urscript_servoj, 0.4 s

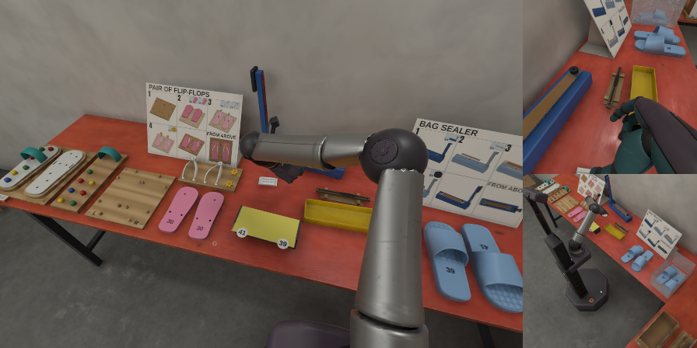R joints -6 57 51 80 100 -85 0, 608 223 910, 52 11 -84, -6 -98 -17, 51, tips 15 2 124, 15 92 125, 7 44 74, -10 40 66, -22 40 59. Torso joints 642. Base. Head 14 48. Camera 20 174 1526, 65 16 -74, 24 -97 0
servoj([-0.0996, 0.9909, 0.8864, 1.4036, 1.7385, -1.4883, -0.0059])
rq_move(120)
set_thumb([0.015, 0.002, 0.124])
set_index([0.015, 0.092, 0.125])
set_middle([0.007, 0.044, 0.074])
set_ring([-0.010, 0.040, 0.066])
set_little([-0.022, 0.040, 0.059])
set_torso([0.642])
set_base([0.000, 0.000, 0.0000])
set_head([0.2421, 0.8292])

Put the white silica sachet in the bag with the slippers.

servoj([-0.3247, 1.1703, 0.7939, 1.1726, 1.6233, -1.5375, -0.1844])
